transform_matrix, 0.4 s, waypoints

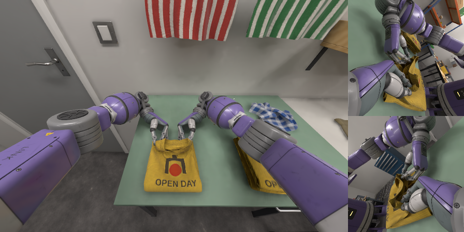R 436 -54 855, -98 1 -18, 8 93 -37, 0, tips 15 40 125, 23 52 126, 5 52 125, -13 51 122. L 437 62 854, -98 1 -18, -6 93 37, 0, tips 15 -37 125, 23 -52 126, 4 -53 125, -13 -51 122. Base. Head 0 45. Camera 186 0 1250, 71 0 -71, 0 -100 0
right matrix: -0.161 0.078 -0.984 0.436 0.377 0.926 0.012 -0.054 0.912 -0.369 -0.179 0.855; gripper: 0.000; thumb: 0.015 0.040 0.125; index: 0.023 0.052 0.126; middle: 0.005 0.052 0.125; ring: -0.013 0.051 0.122
left matrix: -0.166 -0.056 -0.984 0.437 -0.371 0.929 0.010 0.062 0.914 0.367 -0.175 0.854; gripper: 0.000; thumb: 0.015 -0.037 0.125; index: 0.023 -0.052 0.126; middle: 0.004 -0.053 0.125; ring: -0.013 -0.051 0.122
base: 0.000 0.000 0.000
head: -0.001 0.784

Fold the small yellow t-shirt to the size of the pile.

right matrix: -0.169 0.081 -0.982 0.438 0.377 0.926 0.012 -0.057 0.911 -0.368 -0.187 0.855; gripper: 0.047; thumb: 0.015 0.016 0.124; index: 0.020 0.077 0.125; middle: 0.004 0.077 0.125; ring: -0.012 0.076 0.121
left matrix: -0.182 -0.063 -0.981 0.439 -0.371 0.929 0.010 0.065 0.911 0.366 -0.192 0.854; gripper: 0.046; thumb: 0.015 -0.016 0.124; index: 0.020 -0.077 0.125; middle: 0.004 -0.077 0.125; ring: -0.012 -0.077 0.122
